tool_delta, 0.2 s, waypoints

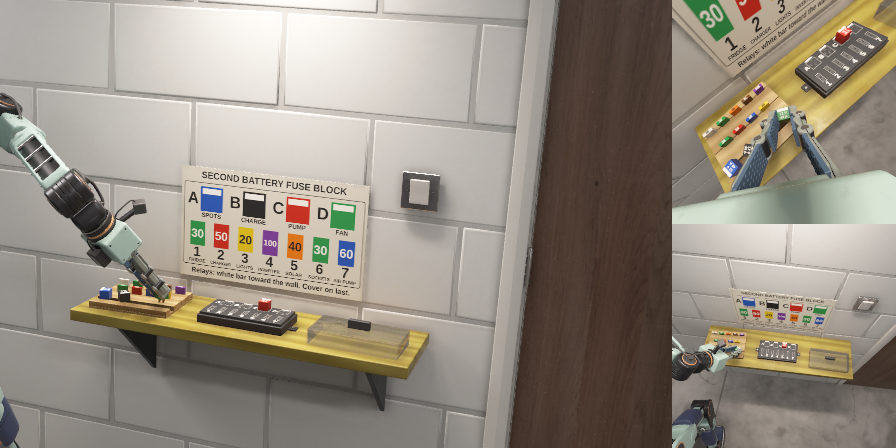R -330 557 1687, 48 75 46, 70 0 -72, 20. Base. Camera 1355, 1 23 97, 100 -6 0

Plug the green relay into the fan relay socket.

R528510484502500498480 B500500500
